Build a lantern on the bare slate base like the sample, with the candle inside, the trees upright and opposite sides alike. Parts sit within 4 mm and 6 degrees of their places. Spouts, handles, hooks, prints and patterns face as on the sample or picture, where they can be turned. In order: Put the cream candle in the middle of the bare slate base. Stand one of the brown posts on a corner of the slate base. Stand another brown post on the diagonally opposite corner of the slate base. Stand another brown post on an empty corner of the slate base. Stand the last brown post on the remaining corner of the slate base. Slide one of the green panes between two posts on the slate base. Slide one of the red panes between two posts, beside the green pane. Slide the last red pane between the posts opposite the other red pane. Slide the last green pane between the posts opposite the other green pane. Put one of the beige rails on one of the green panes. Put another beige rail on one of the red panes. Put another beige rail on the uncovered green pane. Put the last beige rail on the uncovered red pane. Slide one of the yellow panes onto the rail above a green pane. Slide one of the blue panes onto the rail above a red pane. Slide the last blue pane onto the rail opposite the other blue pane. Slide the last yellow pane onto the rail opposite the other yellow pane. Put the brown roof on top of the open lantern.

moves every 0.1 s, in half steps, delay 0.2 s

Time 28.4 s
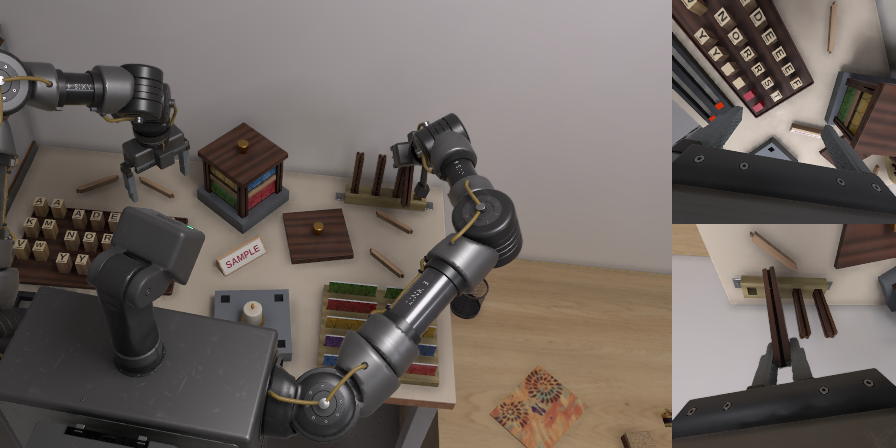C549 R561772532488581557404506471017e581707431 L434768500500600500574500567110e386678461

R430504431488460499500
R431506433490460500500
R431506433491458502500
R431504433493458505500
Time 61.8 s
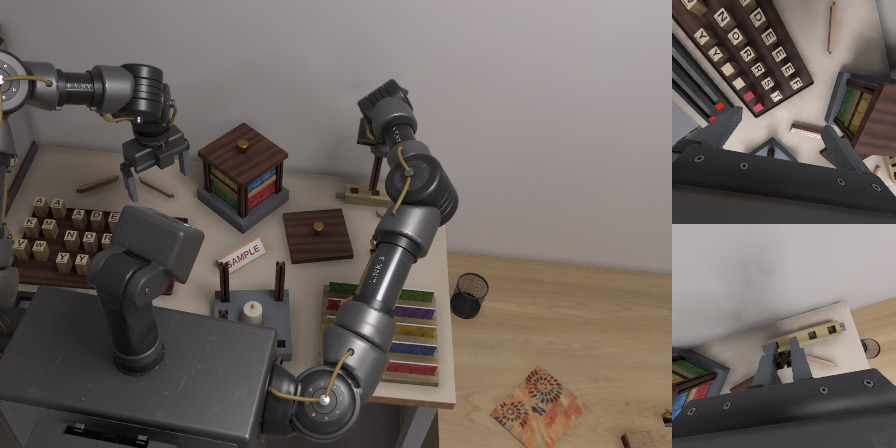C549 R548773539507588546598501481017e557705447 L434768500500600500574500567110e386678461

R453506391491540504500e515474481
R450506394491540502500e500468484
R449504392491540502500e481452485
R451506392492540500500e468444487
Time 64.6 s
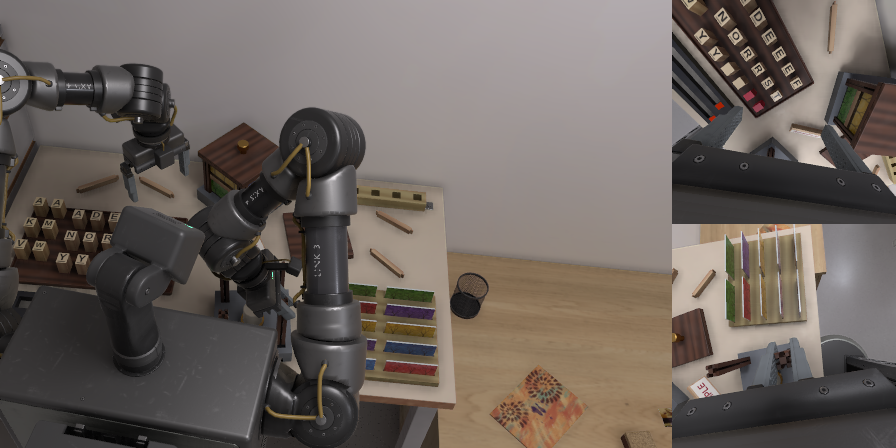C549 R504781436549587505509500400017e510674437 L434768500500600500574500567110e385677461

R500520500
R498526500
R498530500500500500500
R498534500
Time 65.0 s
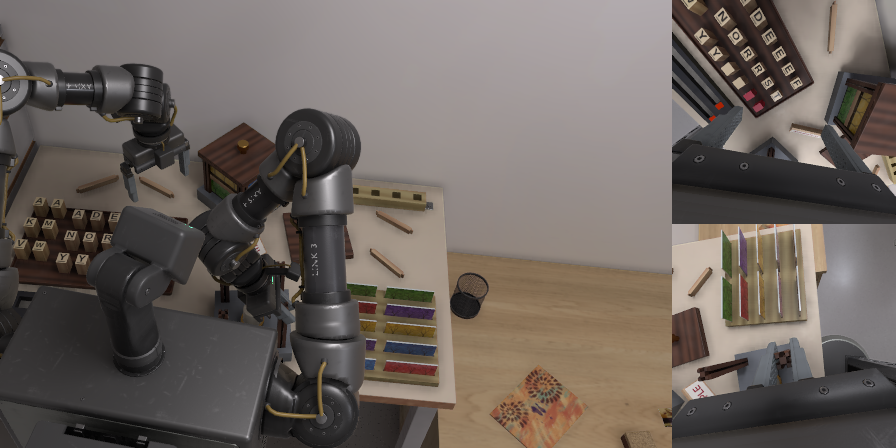C549 R504785436550586505509500400017e509677440 L434767499500600500574500567110e385677461

R500532500
R500528500
R500518500
hold
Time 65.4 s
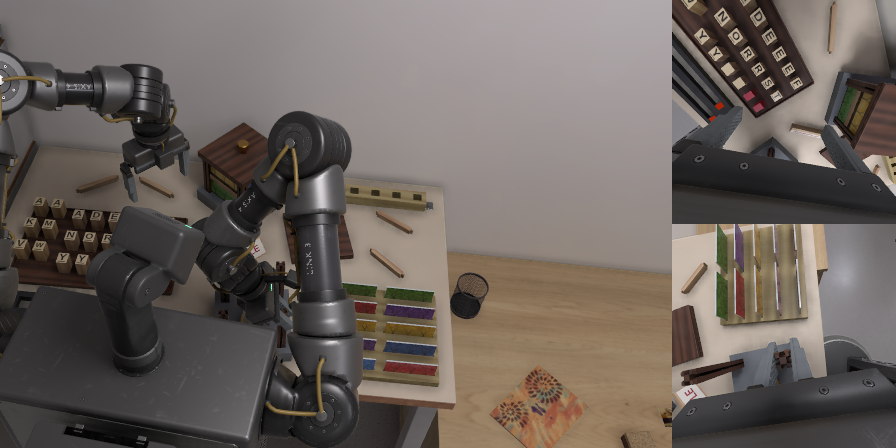C549 R504789436551586505509500400018e506681443 L434767499500600500574500567110e386677461

R500510500
R500502500
hold
hold
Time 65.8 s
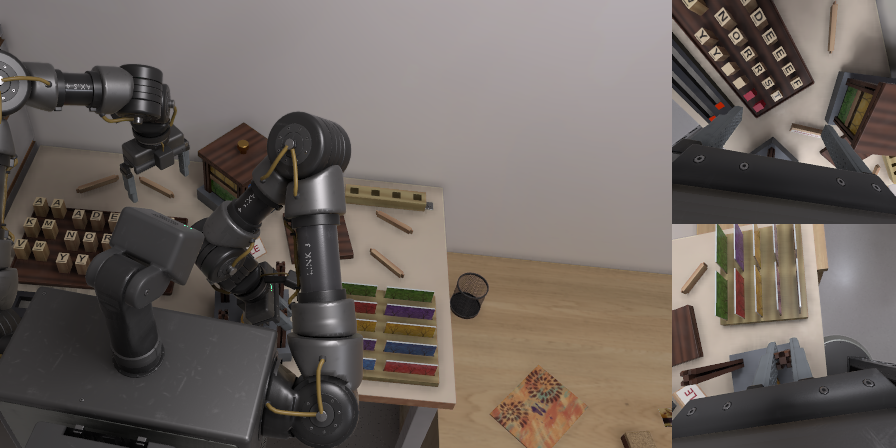C549 R504790436550586505509500400017e506681443 L434768499500600500574500567110e386678461

hold
hold
hold
R500500500500500500517
hold
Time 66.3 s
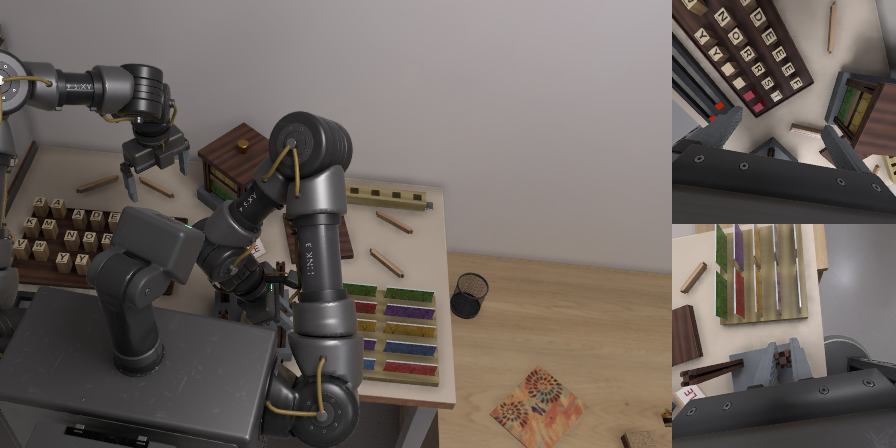C549 R504790436550586505509500400017e507681443 L434767500500600500574500567110e385677461

hold
hold
hold
hold
R500488500
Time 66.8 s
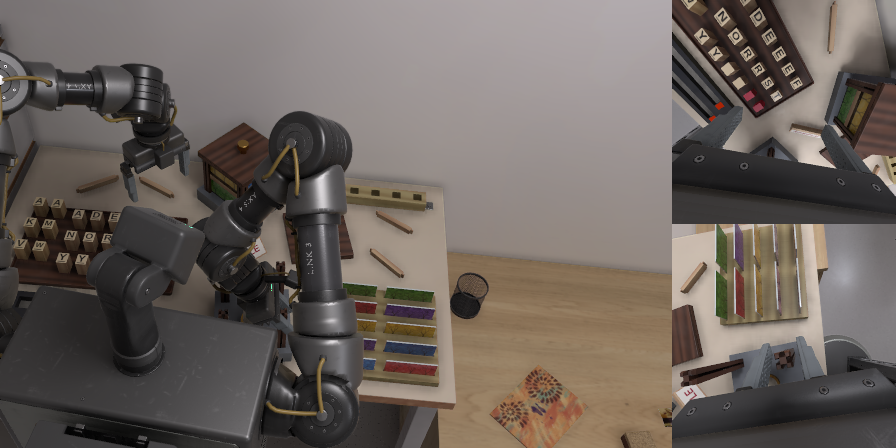C549 R504790436550586505509501400034e507681443 L434767500500600500574500567110e386677461

R502468500500500502500
R515448507499500504486
R537436517500502508500e582442453
R561450530501504515500
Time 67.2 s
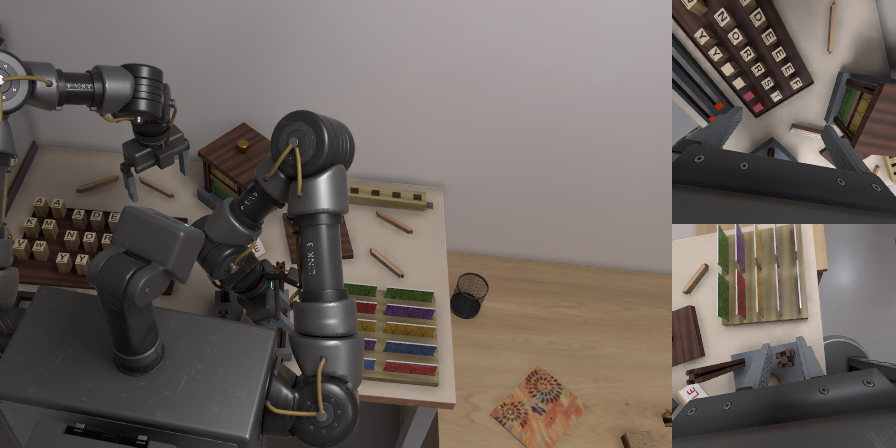C549 R504785437549587505509500400034e511676440 L434768500500600500574500567110e386677461

R581486541502506519500
R595516550501506521500
R597532553499504522500
R595538550499504522500
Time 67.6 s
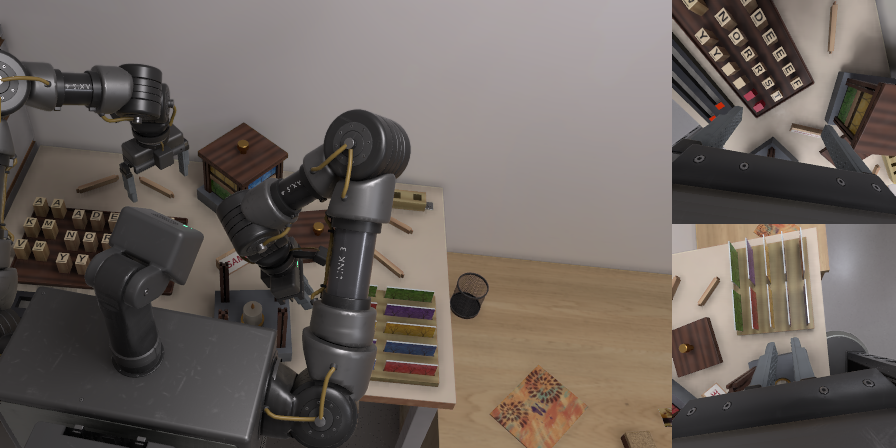C549 R517778443540592504505502400020e539673434 L434767499500600500574500567110e385677461

R594538548501506521500e630554468
R592538546501506521500e616554461
R593538550501506521500e614568458
R595538550501506521500e610582459
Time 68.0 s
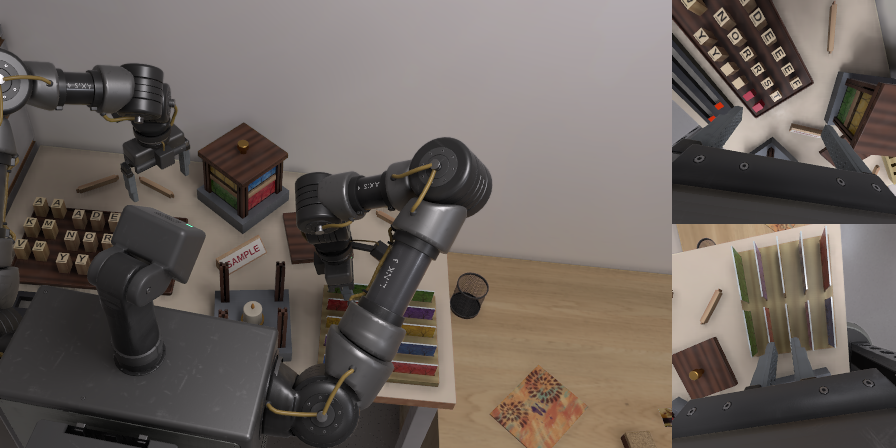C549 R537786454525597502501501400020e567684428 L434768500500600500574500567110e385678461

R595540550499506520500e589574461
R592538548499506520500e569568467
R584534544500504518500e556566472
R564534535501504515500
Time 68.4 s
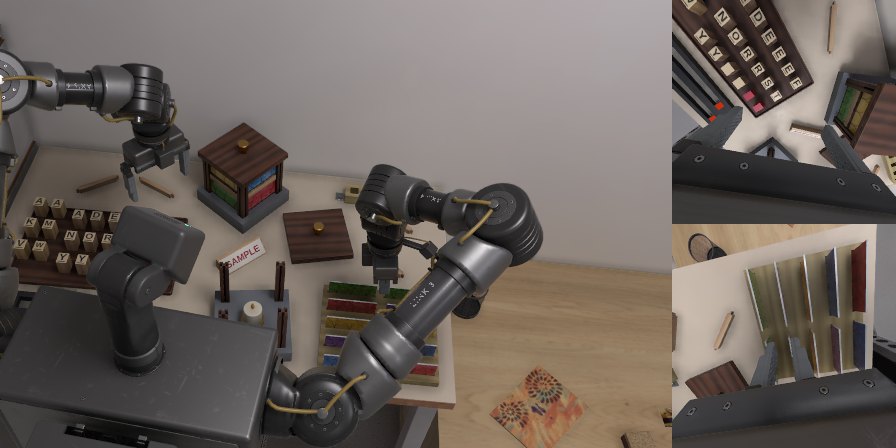C549 R556794464509600500497500400020e586700420 L434768500500600500574500567110e385677461

R538536523
R518530512502502502500e509530504
hold
hold
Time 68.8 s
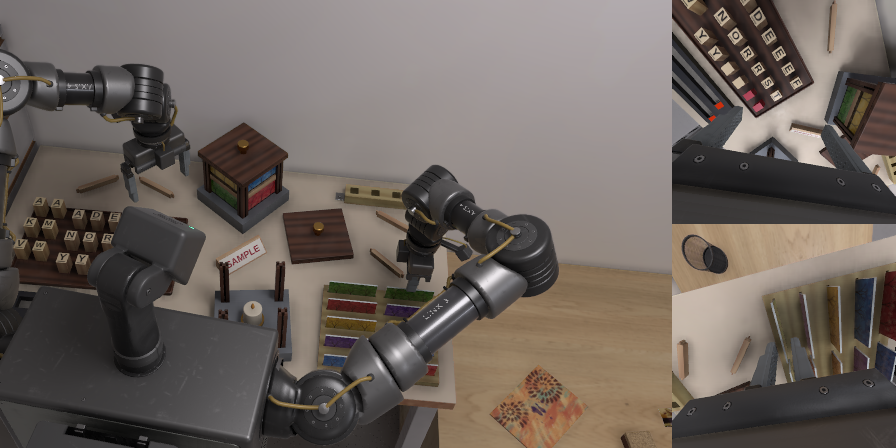C549 R568801470500600499495499400020e591709419 L434767500500600500574500567110e385677461

hold
hold
hold
R500516500
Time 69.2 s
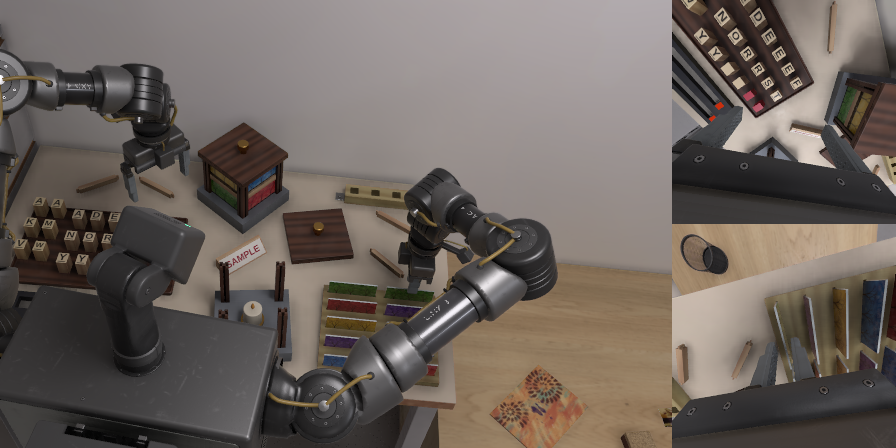C549 R568802470500600500494500400020e592709419 L434767499500600500574500567110e385677461

R500532500
R500538500e505530507
R500532500e507534506
R498520500e505526503
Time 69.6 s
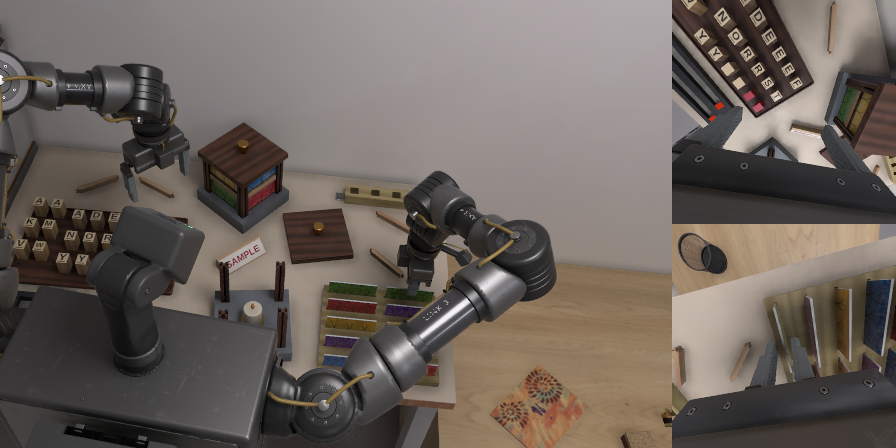C549 R568806470500600500494500400020e592713420 L434767500500600500574500567110e385678461

hold
R498500500500498500500
R500498500500498500480
hold
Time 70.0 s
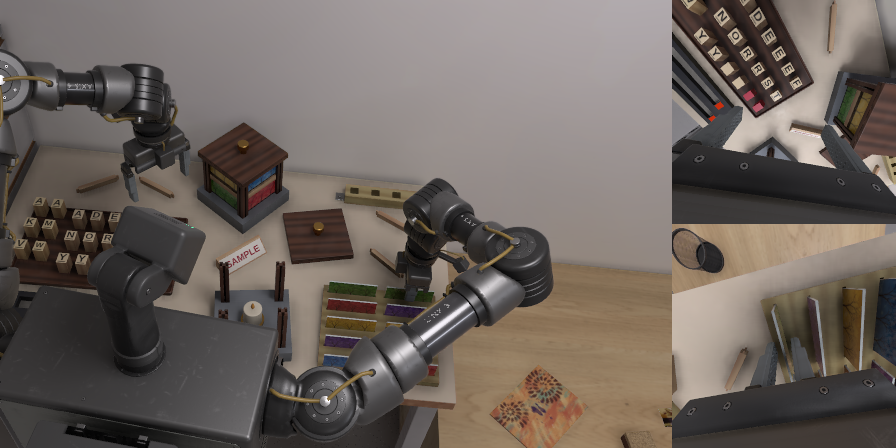C549 R568810470500600500494500400020e593716420 L434768500500600500574500567110e386678461

hold
hold
R498496498
R498478500
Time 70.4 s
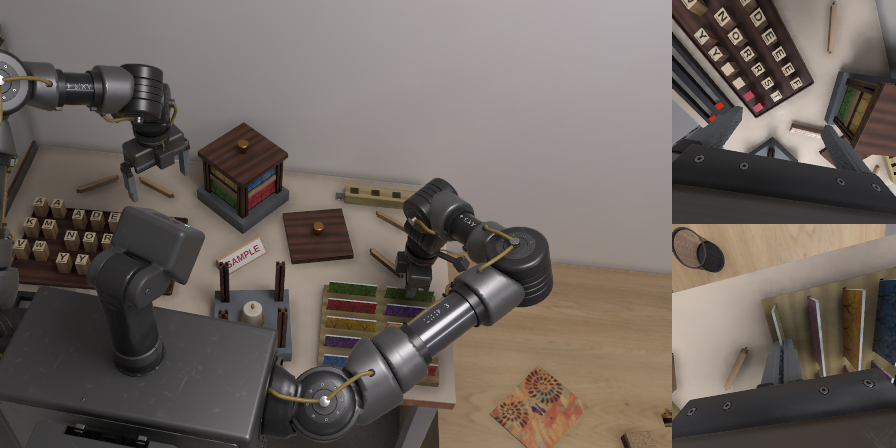C549 R568809471500600500495500400002e593716420 L434767500500600500574500567110e386678461

R498454500
R494426499500498500500
R484408496500492500500
R463402492500482500500e484438488
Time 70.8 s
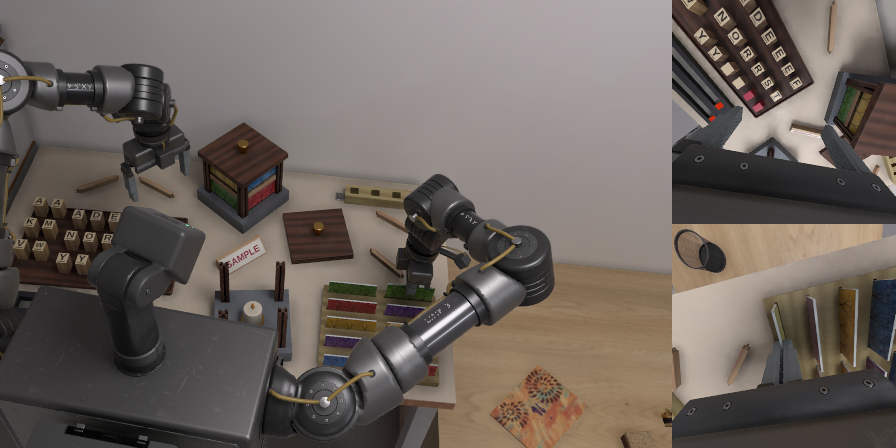C549 R568803470500600500495500400002e593712418 L434768500500600500574500567110e386678461

R443406487500472500500e471424493
R430428484500466500500e467432499
R424448483500462500500e470450504
R422466480500460500500e473466510
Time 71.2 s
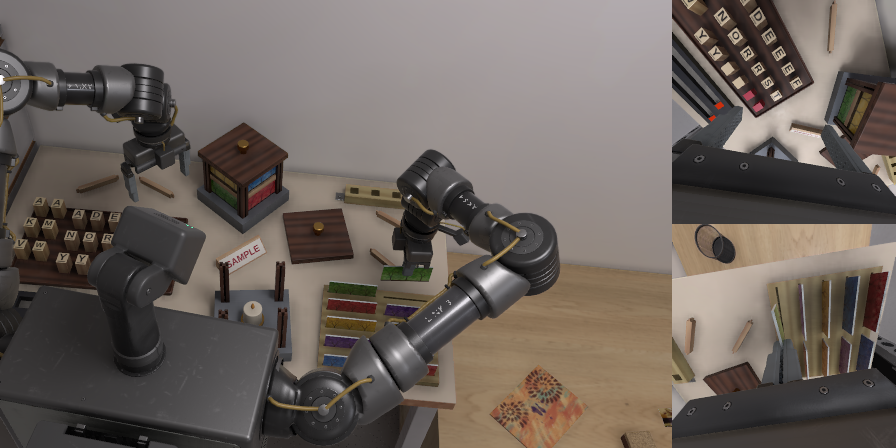C549 R560784468500600501510501400002e588698416 L434767500500600500574500567110e386678461

R422476482502460500500e472472514
R422482482502460500500
R420484482500460500500
R420486482500460500500
